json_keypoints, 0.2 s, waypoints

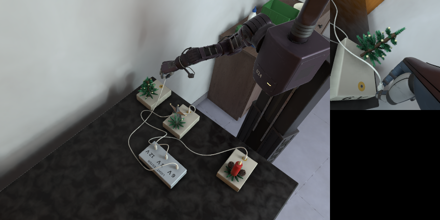R 379 -366 1099, 13 -29 -95, 95 -25 21, 2, tips 12 29 105, 13 49 106, 6 37 56, -8 34 51, -18 34 45. Base. Camera 747 438 2071, -24 -52 -82, -91 42 0
{"arm": {"points": [363.2, -331.2, 1212.7, 369.1, -363.5, 1096.8, 389.6, -368.8, 1101.3], "thumb": [12.0, 28.7, 105.2], "index": [13.1, 49.0, 106.5], "middle": [5.6, 36.9, 56.3], "ring": [-7.9, 34.3, 50.6], "little": [-17.8, 33.8, 45.5]}, "base": [0.0, 0.0, 0.000]}

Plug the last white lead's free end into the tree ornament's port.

{"arm": {"points": [362.5, -347.6, 1216.5, 371.8, -362.5, 1097.3, 390.2, -369.4, 1101.3], "thumb": [13.1, 36.9, 102.9], "index": [14.5, 40.5, 104.4], "middle": [5.6, 36.8, 56.9], "ring": [-8.0, 34.5, 50.6], "little": [-17.5, 33.8, 45.4]}, "base": [-0.1, 0.0, 0.000]}
